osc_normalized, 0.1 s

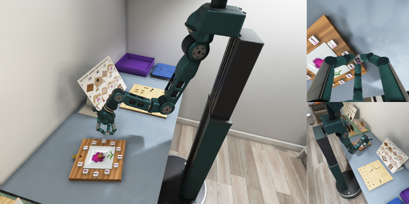R 461 168 77, 0 -1 -100, -75 -67 1, 21, tips 0 -19 152, 14 8 152, -17 10 152. Base. Camera 118 841 857, 12 -79 -60, -97 -21 9

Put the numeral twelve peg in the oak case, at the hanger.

[0.082, 0.160, 0.000, -0.002, -0.003, 0.019, 0.92, 0.000, 0.000, 0.000, 0.000, 0.000, 0.000, 0.000, 0.000, 0.000, 0.000, 0.000, 0.000]
